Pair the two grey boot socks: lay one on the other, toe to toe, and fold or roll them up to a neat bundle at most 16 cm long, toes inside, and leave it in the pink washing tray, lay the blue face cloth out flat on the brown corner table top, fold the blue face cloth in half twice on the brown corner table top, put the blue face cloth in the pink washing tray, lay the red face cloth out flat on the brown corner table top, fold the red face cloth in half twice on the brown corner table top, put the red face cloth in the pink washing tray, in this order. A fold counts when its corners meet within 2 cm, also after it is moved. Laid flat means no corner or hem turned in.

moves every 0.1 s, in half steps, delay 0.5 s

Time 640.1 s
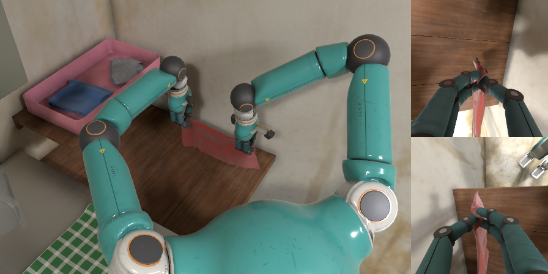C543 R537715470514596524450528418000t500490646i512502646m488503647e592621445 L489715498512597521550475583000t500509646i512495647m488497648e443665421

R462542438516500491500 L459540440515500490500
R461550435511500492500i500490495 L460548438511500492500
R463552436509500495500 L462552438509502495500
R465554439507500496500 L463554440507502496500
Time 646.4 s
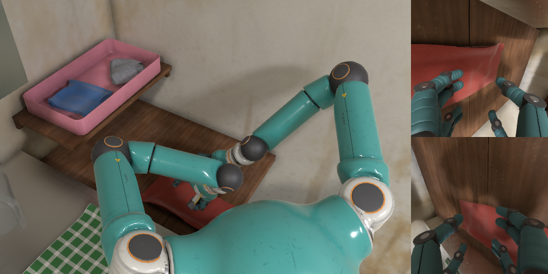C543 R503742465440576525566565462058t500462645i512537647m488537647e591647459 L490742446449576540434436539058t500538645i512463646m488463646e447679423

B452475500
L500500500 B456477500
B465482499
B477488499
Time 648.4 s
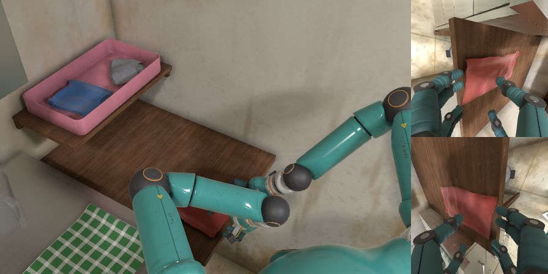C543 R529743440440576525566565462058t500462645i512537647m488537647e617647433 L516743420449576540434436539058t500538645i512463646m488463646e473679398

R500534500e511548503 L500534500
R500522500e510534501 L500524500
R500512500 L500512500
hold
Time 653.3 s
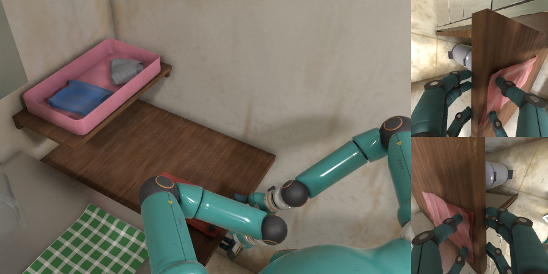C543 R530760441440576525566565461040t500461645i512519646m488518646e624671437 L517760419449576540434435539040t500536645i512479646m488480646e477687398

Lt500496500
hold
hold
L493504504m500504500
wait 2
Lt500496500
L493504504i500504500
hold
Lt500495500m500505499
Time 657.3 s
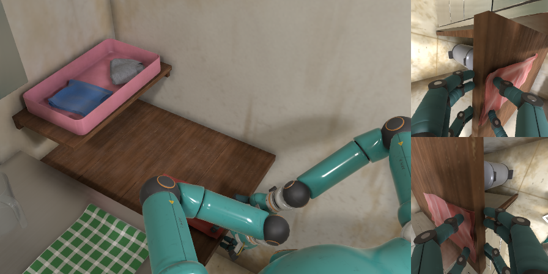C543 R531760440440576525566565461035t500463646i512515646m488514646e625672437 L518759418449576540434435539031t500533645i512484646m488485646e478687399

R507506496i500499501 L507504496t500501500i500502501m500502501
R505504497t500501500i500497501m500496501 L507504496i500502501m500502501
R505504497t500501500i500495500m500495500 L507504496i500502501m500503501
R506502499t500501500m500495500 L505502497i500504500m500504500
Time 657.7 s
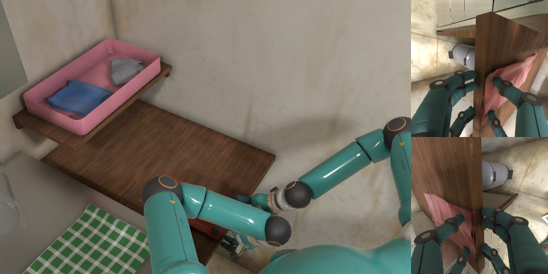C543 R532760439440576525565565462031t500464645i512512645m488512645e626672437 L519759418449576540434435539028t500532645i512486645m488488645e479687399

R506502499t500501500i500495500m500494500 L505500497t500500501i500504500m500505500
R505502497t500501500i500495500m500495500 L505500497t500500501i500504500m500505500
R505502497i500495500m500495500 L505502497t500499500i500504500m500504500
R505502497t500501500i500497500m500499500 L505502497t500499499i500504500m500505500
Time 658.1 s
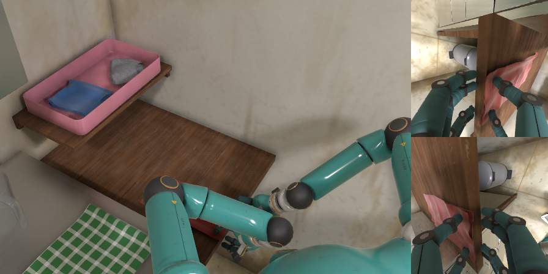C543 R533760439440576525566565461033t500460646i512511646m488509647e627672436 L520759417449576540434435539027t500534645i512488646m488490646e480688399

R505502497t500508499i500496498m500495497 L505500497i500505500
R505502497t500504500i500497500m500499500 L504500498t500499500i500505500
R505502497t500505500i500498500m500499500 L504500498i500505500
Rt500505499i500498499m500498499 L505502497t500494499i500503498m500504498
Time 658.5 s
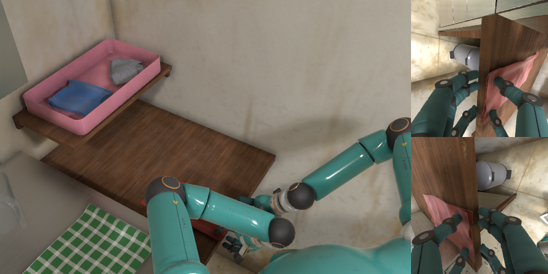C543 R534760438440576525566565461028t500459646i512505647m488503647e628672436 L521759417449576540434436539025t500536646i512492646m488495647e481688399

R504502498t500512498i500494496m500493496 L505502497t500497500i500502500m500501500
R505502497t500504500i500497499m500498499 L505500497t500495500
R505504497t500509499i500495498m500495498 L505502497t500495500m500499501
R505506497t500514498i500493497m500494497 L504502498
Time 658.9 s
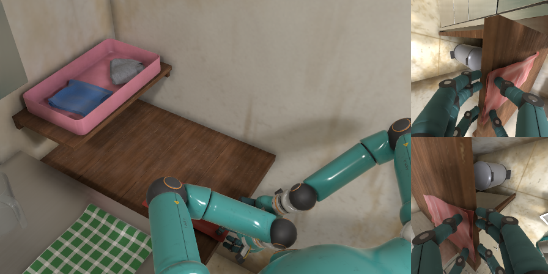C543 R535760438440576525566565461023t500461645i512501646m488499646e629672436 L522759416449576540434436539020t500535645i512497647m488499647e482688399

R504504498t500516497i500492496m500493496 L502502499t500497499i500501499m500501499
Lt500491498i500506497m500506497
Rt500514497i500498499m500498499 Lt500495499i500503499m500503499
Lt500490498i500506498m500506498
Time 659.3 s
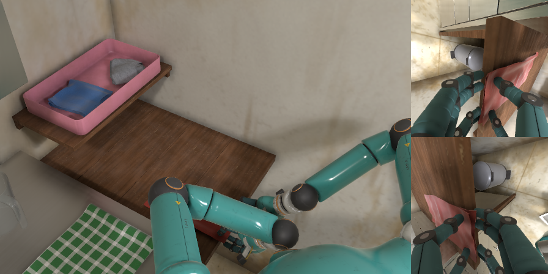C543 R536760437440576525566565461016t500463645i512497644m488496644e630672436 L523759415449576540434436539017t500534646i512500646m488501646e483689400

R504506498 Lt500485496i500508496m500507496
Lt500484496m500507496
hold
Rt500510498
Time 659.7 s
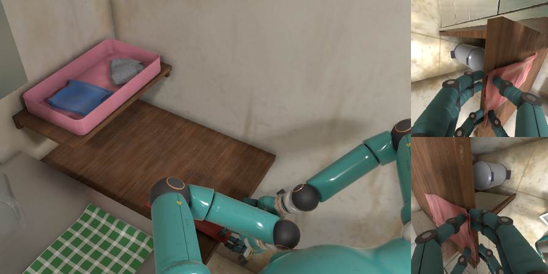C543 R536760437440576525565565462006t500468644i512490641m488490641e631672436 L524759415449576540434435539014t500533645i512501646m488502646e483689400

hold
hold
R501504502 L500502500
R501500502e502504499 L500498500
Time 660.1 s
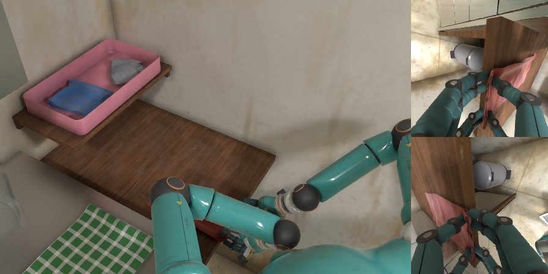C543 R536759437440576525565565462003t500470644i512490641m488491642e631672436 L524758415449576540435435539003t500528644i512507643m488509642e483689400

R499498503e504506500 L498496501t500488497
R499496503t500508498e502504499 L496494502t500489497
R497492504t500508498e504502498 L496492502
R497492504e504500498 L496492502t500490497
R498496501e502502499 L498496501
hold
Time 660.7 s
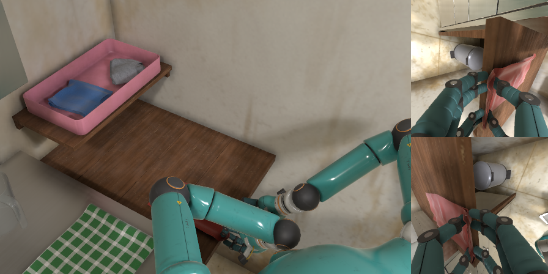C543 R536759437440576525566565461000t500473644i512490641m488491642e631672435 L524758415449576540434435539000t500526644i512507643m488509642e483688400

hold
hold
hold
hold
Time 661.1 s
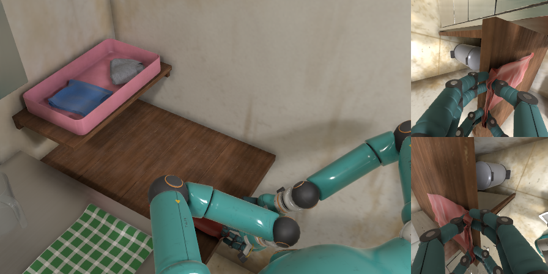C543 R536758437440576525566564461000t500476643i512491642m488491642e632673435 L523756415449576540434436539000t500523644i512508643m488508642e482687400

L499502498
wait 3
R504484498495500491500 L501484497495500491500e489474501
R505464497491500482500 L504464495491500482500e476448502
R507446496487500475500 L506446494488500477500e460444494
R511438494484500470500 L508440494485500472500e448456487
R510430497484500470500 L507434496483500473500
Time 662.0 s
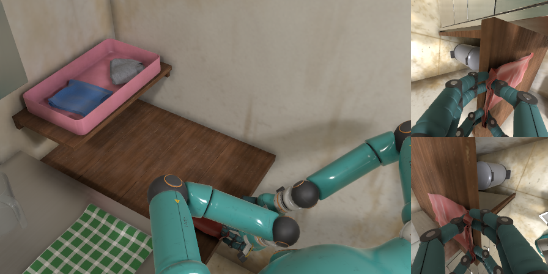C543 R536757437440576525566564461000t500476643i512491642m488491642e633673435 L523756415449576540434436539000t500523644i512508643m488508643e482687400

R510434497484502470500e472418477 L507436496483500473500
R509436495484500475500 L509438495484500475500
R509444495485500476500 L507444496486500478500
R507454496488500482500t500506499 L505456497491500482500
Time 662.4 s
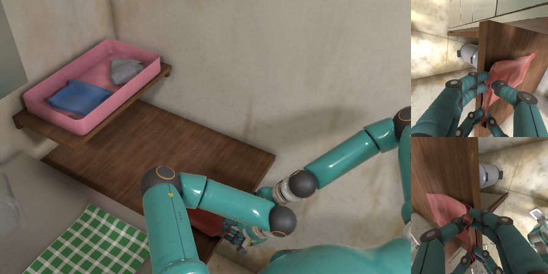C543 R537750436449584520572554457000t500476643i512491642m488492642e627659435 L525749415458584535428446543000t500523644i512508643m488508643e477679399

R505464497492498486500 L504466498493500488500
R504480498495500491500i500498499 L504482498494500494500
Rt500506498
hold
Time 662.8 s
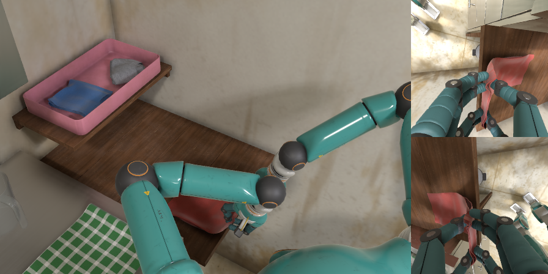C543 R539735435467594510581533452000t500477643i512491642m488492642e621639430 L527735413477594524419468548000t500522644i512508643m488507643e466671395

hold
R479502511499500498500 L480502513499498498500
R454506525498498496500 L458504527498498496500
R435512535495498496500 L438510538497500495500
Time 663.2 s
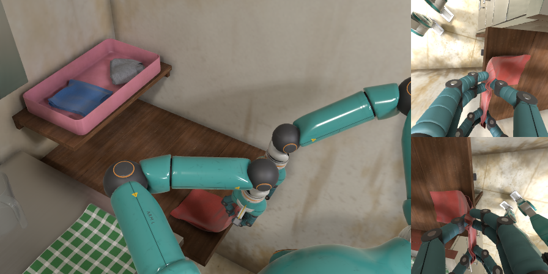C543 R540727435478597504584521450000t500477644i512491642m488492643e619636429 L528728413487597518416479550000t500522644i512508643m488507643e461668393

R428520539495500496500 L431518541496500493500
R428530539497500495500 L431530541497498495500
R434540538498500496500 L433540540498500496500
R438548538499500498500 L435546539498500496500
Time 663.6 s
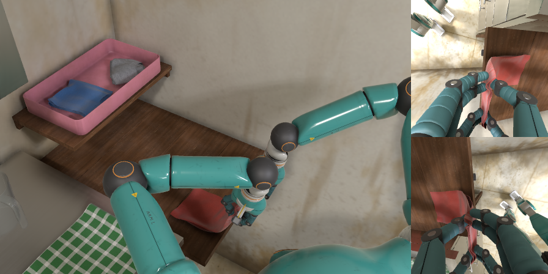C543 R539728436478598503584520450000t500477644i512491642m488492643e617636429 L527728414487597518416479550000t500522644i512508643m488507643e460668392

R442550536 L438550538
R446548531500500500500 L446550531
R455546526 L455546526
R466538521 L466536521
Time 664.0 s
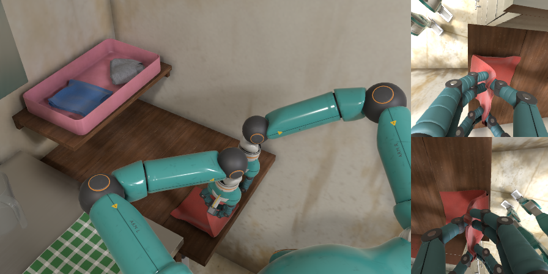C543 R524732444482598500585515450000t500478643i512491642m488492643e602645432 L513732423491598515415484550000t500522643i512507643m488507643e449671385

R476528515 L476528515
R489514508 L488516507
hold
R500500500
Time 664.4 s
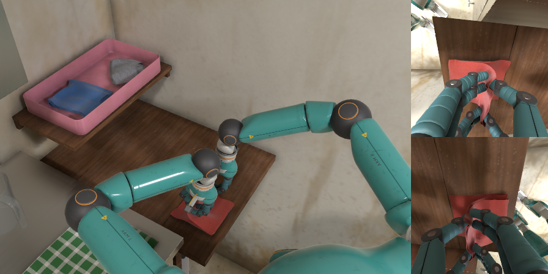C543 R511743452484599499586513450000t500478643i512491642m488492643e587657432 L499743431492599514414486550000t500522643i512507643m488507643e443677379

hold
Ri500498499 Li500503498m500503498
R501500502t500502499i500507502m500506501 L499500503t500496499i500494501m500494501
R500500504t500497501i500523504m500523504 L500500504t500503501i500478504m500477504
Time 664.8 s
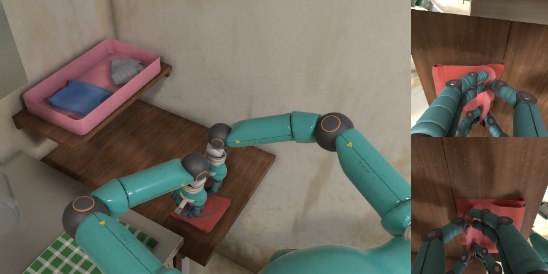C543 R506749455484599499586513450000t500478643i512491642m488492643e580665431 L494749434492599514414486550000t500522643i512507643m488507643e441680378

R497498506t500493502i500535504m500532504 L497498506t500508502i500468504m500468504
R491498505t500492502 L492498506t500510502i500474502m500474502
R489498506i500520501m500520501 L489498506i500480501m500480501
R489498506 L491498505
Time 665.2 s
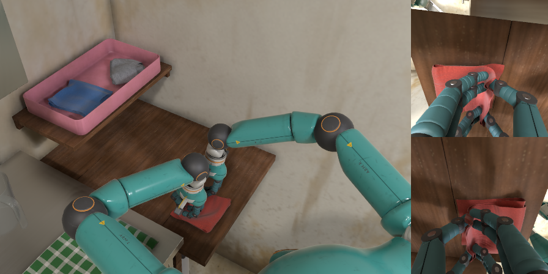C543 R506749455484599500585514450000t500478643i512492642m488493643e580665431 L494749434492599514414486550000t500521643i512507643m488507643e441680378

R489498506 L491498505i500494500
R489498506 L489498506
R491498505 L489498506
R491498505 L489498506
